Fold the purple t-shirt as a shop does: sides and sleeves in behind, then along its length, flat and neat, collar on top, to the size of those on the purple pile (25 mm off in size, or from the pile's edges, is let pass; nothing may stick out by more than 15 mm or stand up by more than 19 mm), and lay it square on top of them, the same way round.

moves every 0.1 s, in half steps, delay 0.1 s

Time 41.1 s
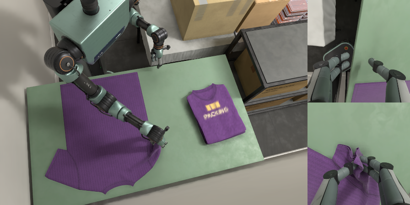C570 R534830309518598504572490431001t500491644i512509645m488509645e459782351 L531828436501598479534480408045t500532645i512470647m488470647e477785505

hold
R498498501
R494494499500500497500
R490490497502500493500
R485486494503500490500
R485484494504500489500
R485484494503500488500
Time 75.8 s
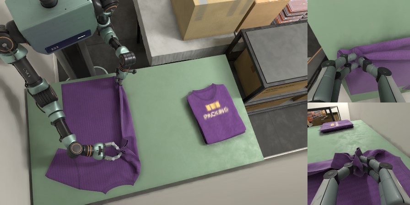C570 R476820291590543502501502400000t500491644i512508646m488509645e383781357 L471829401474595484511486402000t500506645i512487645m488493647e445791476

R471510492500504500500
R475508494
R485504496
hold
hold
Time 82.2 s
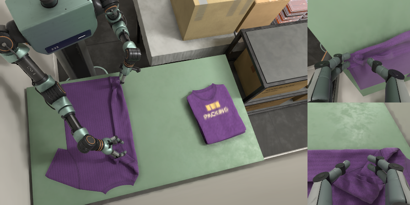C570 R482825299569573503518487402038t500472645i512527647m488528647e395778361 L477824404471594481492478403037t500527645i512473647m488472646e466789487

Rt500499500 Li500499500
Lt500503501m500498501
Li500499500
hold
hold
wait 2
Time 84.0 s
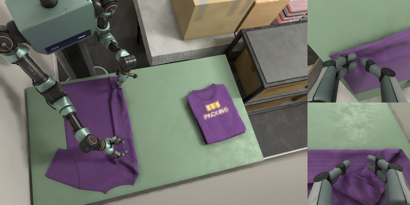C570 R482826298568573503518487403039t500471645i512528647m488528647e395777361 L473826394475596484496482402005t500511645i512487646m488490646e444792466

R498512501 L494512499t500501501i500502501m500500501
R500512503 L496514498t500499500i500502500m500501500
R498512504 L497514500t500496499i500504499m500503499
R498512501 L496516498t500501500i500501500m500499500
R498510501 L494514499
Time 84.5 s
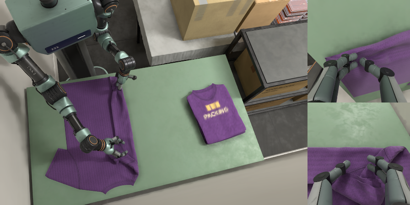C570 R482830299568573503518487403039t500471645i512528647m488528647e395777360 L472830393475596484496482402002t500509644i512490646m488491646e441792466

R498508501 L496510501t500503501
R488504501 L491504504500498503500
R480500500 L484500509499498506500
R476498498 L480498513498498507500
R476498498 L481498515498498507500
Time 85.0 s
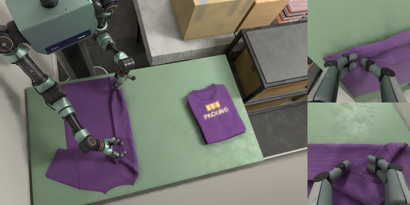C570 R479832298568573503518487403039t500471645i512528647m488528647e393779361 L469831395473595483498482402006t500512645i512489647m488489646e440791468

R475498497 L482500513498498507500
R474500499 L484500512498498507500
R476498498 L481500512499498508500
R476498498 L480498513500496507500
R475500497 L482498513499496506500
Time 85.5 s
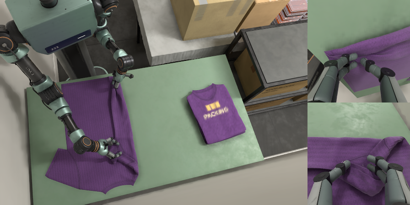C570 R474832297568573503518487403039t500471645i512528647m488528647e390781361 L465832397467593481501480402006t500512645i512489647m488489646e439790472

R476500498 L482498513498498507500
R476498498 L482500513498498507500
R476498498 L481500512498498507500
R476498498 L481500512499498508500
R476498498 L481498512499498508500
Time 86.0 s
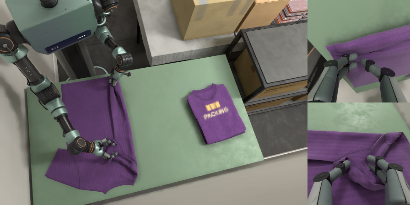C570 R467832296568573503518487403039t500471645i512528647m488528647e384783362 L460832400462590479505479402006t500512645i512489647m488489646e438788478

R476498498 L482498513498496507500
R478500497 L482498513499498506500
R486500501 L489500508500498503500
hold
hold
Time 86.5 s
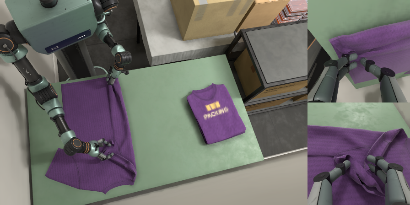C570 R463832296568573503518487403039t500471645i512528647m488528647e381784362 L456832403459588477508479403006t500512645i512489647m488489646e436787481

R500498500
hold
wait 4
R496494501 L492498506498500504500
R491490502 L486498511498498507500
R490490503 L482500513498498507500
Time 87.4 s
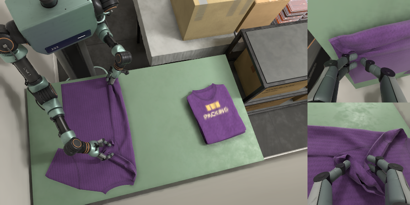C570 R462832295568573503518487403039t500471645i512528647m488528647e381784362 L456831403458588477508478403006t500512645i512489647m488489646e436787482

R490492503 L481500515498498507500
R483494500 L481498512500498507500
R476498498 L481498512500498507500
R472500496 L481500512498496507500
R472498496 L482500513498496507500
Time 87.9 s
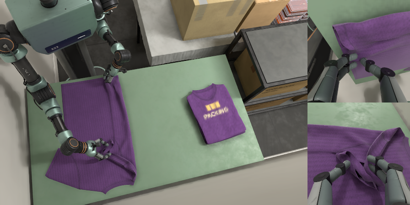C570 R458831295568573503518487403039t500471645i512528647m488528647e377786362 L451831406452584475512478403006t500512645i512489647m488489646e435784488

R470498497 L482498513498498507500
R472500499 L482498513498498507500
R472500496 L482500513498498507500
R472500496 L482498513499498508500
R472500496 L489490508
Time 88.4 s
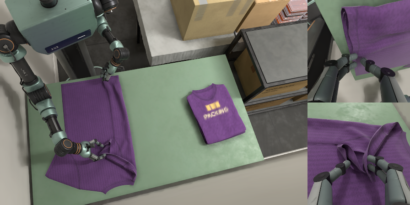C570 R451831294568573503518487403039t500471645i512528647m488528647e373786362 L447831409448581473515477404006t500512645i512489647m488489646e434781492

R472500496 L498482504
R474500495 L504476502
R472500493 L504472502
R472500493 L504472502
R474498495 L502476503
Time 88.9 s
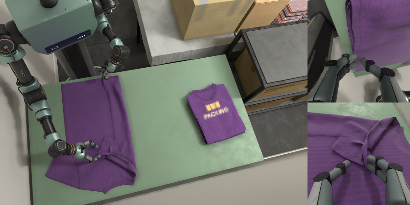C570 R443831292568573503518487403039t500471645i512528647m488528647e366787361 L446826410446580472516477404006t500512645i512489647m488489646e436781493

R479488496 L500486503
R486476495 L500494503
R489468496
R488464494
R491464494
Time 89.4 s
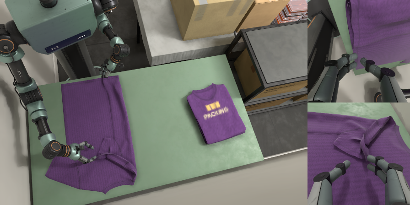C570 R439827291568573503518487403039t500471645i512528647m488528647e362786359 L446824410446580472516477404006t500512645i512489647m488489646e436781494

R492470496
R493482498
hold
hold
hold
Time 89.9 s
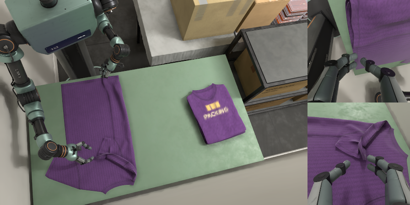C570 R437822290568573503518487403039t500471645i512528647m488528647e361786358 L446824410446580472516478404006t500512645i512489647m488489646e437781494

hold
hold
R502498503 L501498502
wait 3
R494498509498498501500t500496500i500504500m500504500 L512498499499504496500t500504500i500495500m500495500
R489498518497496502500t500492500i500508500m500508500 L526496498500508493500t500513500i500487500m500487500
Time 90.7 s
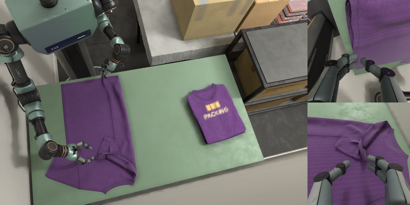C570 R438822290568573503518487403039t500471645i512528647m488528647e361786359 L447824410446580472516477404006t500512645i512489647m488489646e438782494

R487498525495494504500m500507500 L536494498500512493500t500521500i500479500m500479500
R486498528494494505500 L539492498500512493500t500526500i500474500m500474500
R486498531494492505500 L543492497498514491500t500528500i500472500m500472500
R483500533494490505500 L545492496498516491500t500528500i500471500m500471500
R481498535494490505500 L546494495498516491500t500520500
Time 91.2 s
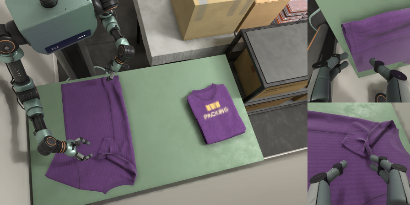C570 R434822296565576503524483404054t500464645i512535646m488535647e358788363 L456822409449583477505476403058t500539646i512463647m488463647e452785494

R479500536494490505500 L550494497500516490500
R479500539494490505500 L553492497499518488500i500495499
R480498540492490506500 L555492496499520488500
R477498543493490508500 L558494496498520487500
R475500544493488508500 L559494498498520487500
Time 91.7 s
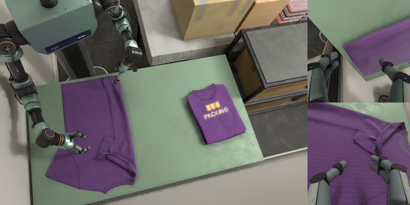C570 R429822306561579504534478409054t500464645i512535646m488535647e352791372 L471821408455588485484476404099t500558646i512442647m488443647e476786490

R475500544492488506500 L562494498498520487500
R477498545492488506500 L562494498500522487500
R475498547490488507500 L564494499499522486500
R475500547490488507500 L563496500498522487500
R475500547490488507500 L564498502498522487500
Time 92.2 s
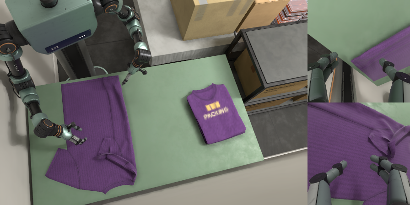C570 R422823318555583503545474415054t500464645i512535646m488535647e346793381 L488820407463593492463478410099t500559646i512442646m488443647e492782487

R477500545493486508500 L562498503499522486500
R475500544493488508500 L562498503499522486500
R474500545492488506500 L562498503499522486500
R475500547490488507500 L561498504499522486500
R475500547490488507500 L561498504499522486500
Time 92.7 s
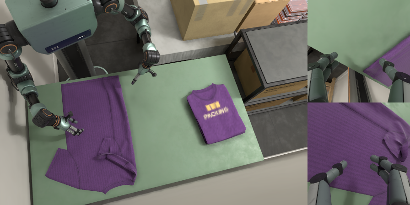C570 R417823328550587503555471422054t500464645i512535646m488535647e343793389 L504820407472596497445482418099t500559646i512442646m488443647e501779485

R477500545493488508500 L561500504498520487500
R475500544493488508500 L560500502498520487500
R476500541492488506500 L556500505498520487500
R476500541492488506500 L555500503498520487500
R479498539492490506500 L551500504500518487500
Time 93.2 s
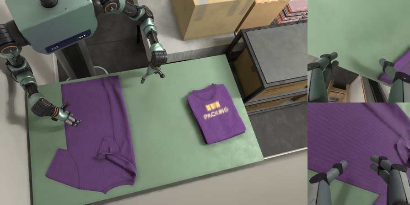C570 R410823340544590501565469431054t500464645i512535646m488535647e340793401 L520820408483599499429488431099t500559646i512442646m488443647e508774484

R481498537492490506500 L550502503499518488500
R481500535494490505500 L548502504499516488500
R480500533495492506500 L544500505499516488500
R481500532495492506500 L538500504500514490500
R482500529495492504500 L538502504498514491500
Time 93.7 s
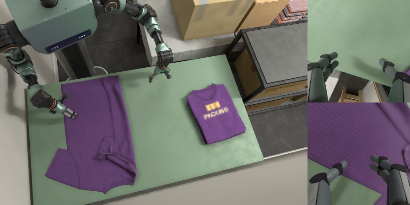C570 R405823350538592499573469439054t500464645i512535646m488535647e340790416 L535821409494600501417496445099t500559646i512442646m488443647e512771483

R484500525495494504500 L532502503498512491500
R486500521495494504500 L528500504500510493500
R492498513 L514500502499506496500
L506498501
hold
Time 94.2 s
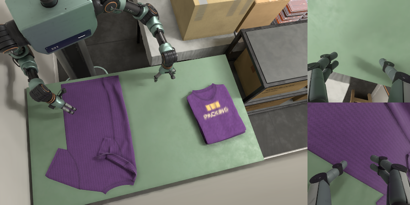C570 R402824355536593497577469444054t500464645i512535646m488535647e340788422 L542822409499600500412500452099t500559646i512442646m488443647e514770483

hold
hold
hold
R497500502 L496498501
hold
L496496501
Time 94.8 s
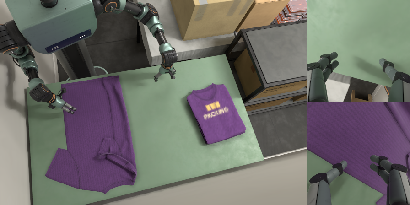C570 R402824355536593497577469444054t500464645i512535646m488535647e340788422 L542822409500600500412500452099t500559646i512442646m488443647e513770483

R497500500 L496496501
hold
hold
B500500498
B501502491
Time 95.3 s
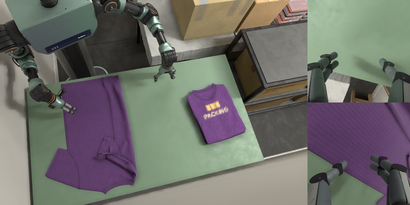C570 R402824355536593497577469444054t500464645i512535646m488535647e340788422 L542822409500600500412500452099t500559646i512442646m488443647e514769483

B502504482
B503506472
B504508462
B505510452
B506511444
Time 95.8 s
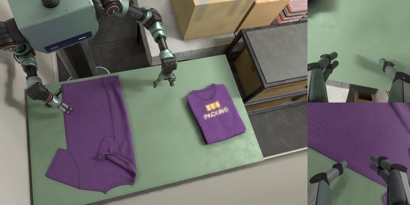C570 R396824356535593493570469436054t500464645i512535646m488535647e342788430 L541822393500600500407500462099t500559646i512442646m488443647e522769470

B506512438
B507514431
B508515426
B509515422
B509516420
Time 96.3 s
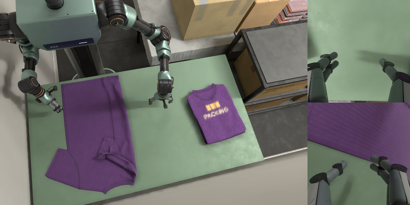C570 R383824360532593484551469420054t500464645i512535646m488535647e349788445 L533822359500600500401500487099t500559646i512442646m488443647e533769438

B509516419
B509517415
B509516419
B509516419
B508515424
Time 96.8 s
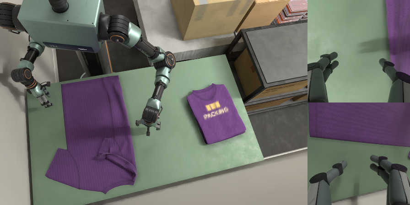C570 R369824368526593475525469408054t500464645i512535646m488535647e363788459 L512822323500600500402500517099t500559646i512442646m488443647e536770398

B508514427
B507514431
B506512441
B505511447
B505509455
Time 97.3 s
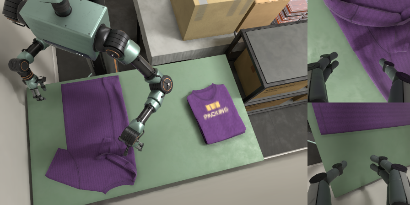C570 R361824378520593470503469405054t500464645i512535646m488535647e376788468 L489822300500600500408500540099t500559646i512442646m488443647e530770368

B504507464
B503505473
B502503482
hold
hold
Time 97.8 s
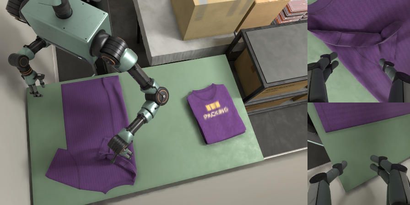C570 R358824382517593468494469405054t500464645i512535646m488535647e381788470 L479822293500600500412500548099t500559646i512442646m488443647e526770357

L500498503
hold
hold
hold
L500506503
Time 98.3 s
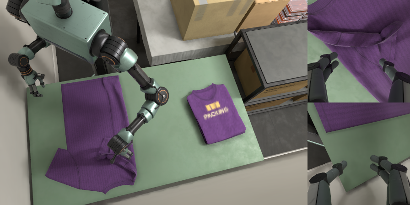C570 R358824382517593468494469405054t500464645i512535646m488535647e381788470 L479822293500600500412500548099t500559646i512442646m488443647e526770357

L498514504
L496520505500502500500
L496522505
L498524507
L498524507
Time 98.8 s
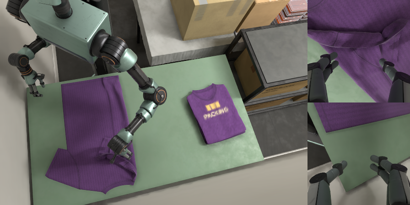C570 R358824382517593468494469405054t500464645i512535646m488535647e381788470 L478827294500600500413500549099t500559646i512442646m488443647e524772359

L498522504499502498500
L498518501
L497508492
L494500485
L491498479
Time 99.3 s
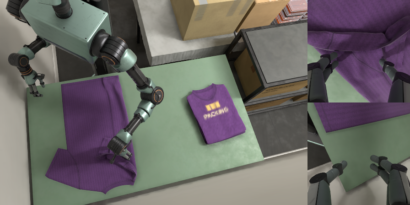C570 R358824382517593468494469405054t500464645i512535646m488535647e381788470 L478832292500600500413500549099t500559646i512442646m488443647e519776360

L490498477
L491498479
L491498479
L491498479
L491498479
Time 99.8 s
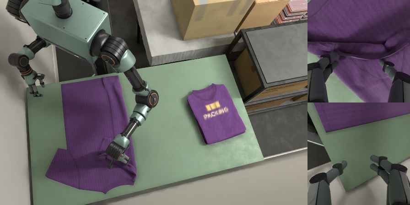C570 R358824382517593468494469405054t500464645i512535646m488535647e381788470 L475832286500600500413500549099t500559646i512442646m488443647e512779356

L491498479
L491496479
L491496479
L493498480
L493498478
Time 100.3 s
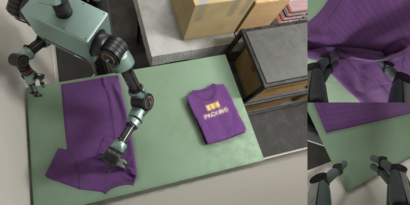C570 R358824382517593468494469405054t500464645i512535646m488535647e381788470 L473832280500600500413500549099t500559646i512442646m488443647e506780352

L491498479
L491498479
L493498480
L491498479
L491498479
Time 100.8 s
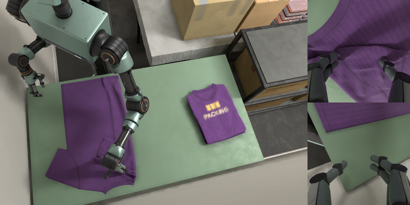C570 R358824382517593468494469405054t500464645i512535646m488535647e381788470 L471832274500600500413500549099t500559646i512442646m488443647e502780348

L491498479
L493496480
L496496488
hold
hold
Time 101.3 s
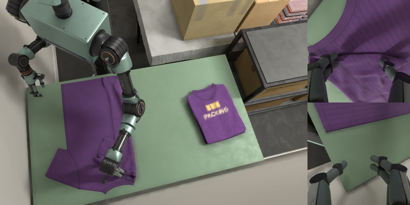C570 R358824382517593468494469405054t500464645i512535646m488535647e381788470 L470832269500600500413500549099t500559646i512442646m488443647e497779344

L500498503
L500496503t500495500i500505500m500504500
L504484505t500487500i500512500m500511500
L509470506i500513500m500511500
L516462508i500513500m500511500
L521464511t500496500i500511500m500511500
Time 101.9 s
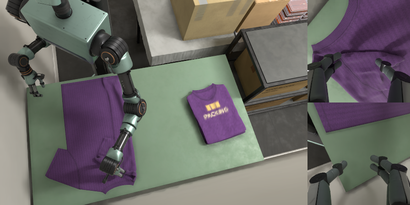C570 R358824382517593468494469405054t500464645i512535646m488535647e381788470 L471828270500600500413501549078t500548646i512453646m488452647e498779344

L528474517t500497500i500505500m500505500
L533486520t500496500i500504500m500505500
L544494525t500498500i500501500m500501500
L552496529t500501500i500504500m500504500
L546500528t500498500i500501500m500502500
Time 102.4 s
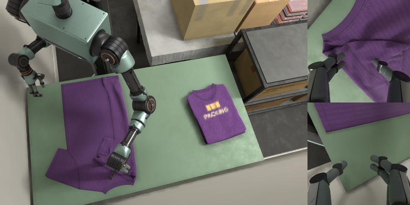C570 R358824382517593468494469405054t500464645i512535646m488535647e381788470 L480824275501600500413501549066t500543646i512461646m488460647e510775346

L534502522i500501500
L518512511t500494500i500503500m500503500
L507522502t500500499i500501500m500501500
L502532499t500497500i500503500m500503500
L500532497t500499500i500499500m500499500
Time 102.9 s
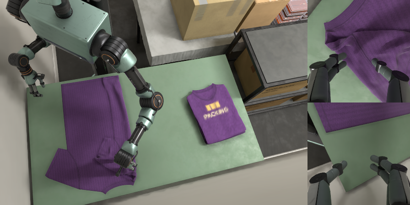C570 R358824382517593468494469405054t500464645i512535646m488535647e381788470 L487829278500600500413500550061t500541645i512463646m488463647e518772350

L500520490
L502504483i500498500
L503498480
L501498479
L501498479500500500500
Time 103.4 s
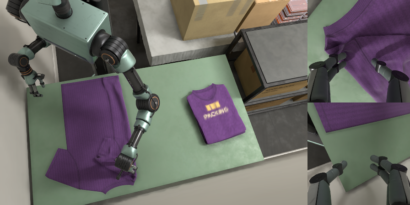C570 R358824382517593468494469405054t500464645i512535646m488535647e381788470 L487832273500600500413500549060t500539646i512462646m488462647e514774348

L501496479
L503496480
L503498480
L501498479
L501498479
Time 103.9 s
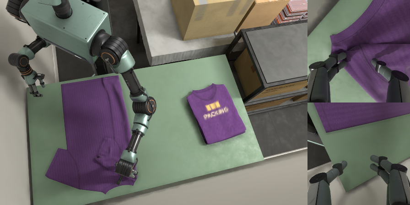C570 R358824382517593468494469405054t500464645i512535646m488535647e381788470 L488832267500600500413500550060t500539646i512462646m488462647e510773344

L503496478
L501496479
L503498480
L503494480
L497478490
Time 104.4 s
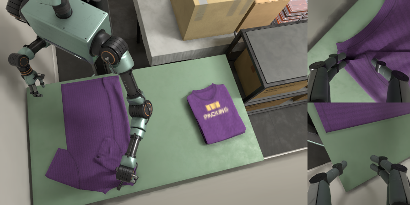C570 R358824382517593468494469405054t500464645i512535646m488535647e381788470 L489832261500600501413500550060t500539646i512462646m488462647e505772339

L490460500
L485458506
L477466510
L463482521
L451494532
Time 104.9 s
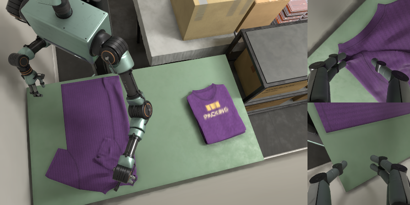C570 R358824382517593468494469405054t500464645i512535646m488535647e381788470 L483824262500600500413500550060t500539646i512462646m488462647e504772338

L438500544
L430500553
L426498558
L428500557
L439502549
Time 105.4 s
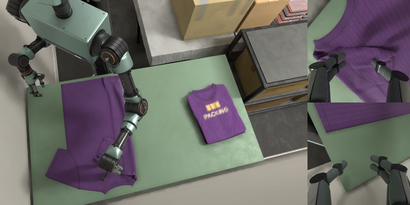C570 R358824382517593468494469405054t500464645i512535646m488535647e381788470 L468824274500600500413500550060t500539646i512462646m488462647e500779344

L447504540
L461510525
L472520513
L485532506
L490540503
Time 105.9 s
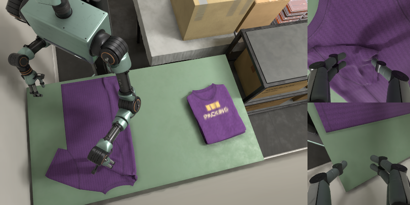C570 R358824382517593468494469405054t500464645i512535646m488535647e381788470 L456829281500600500413500549060t500539646i512462646m488462647e490785351

L494528495
L496510485
L497498480
L497498480
L499498488
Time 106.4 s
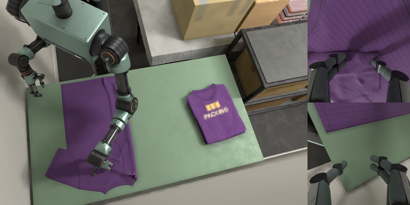C570 R358824382517593468494469405054t500464645i512535646m488535647e381788470 L455833277500600500413500550060t500539646i512462646m488462647e487785349

hold
hold
L500498493
L498500484
L497500480
L497498480
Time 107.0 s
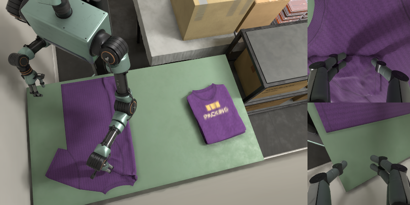C570 R358824382517593468494469405054t500464645i512535646m488535647e381788470 L455833274500600500413500549060t500539646i512462646m488462647e485784346

L497498480
L498498481
L500498490
hold
hold
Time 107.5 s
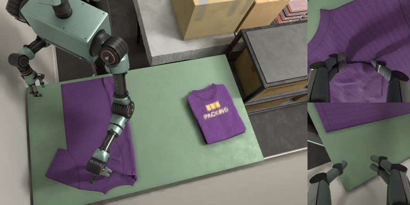C570 R358824382517593468494469405054t500464645i512535646m488535647e381788470 L454833269500600500413500549060t500539646i512462646m488462647e483782343

L492476499
L482456496
L471452495
L464464495
L455480497
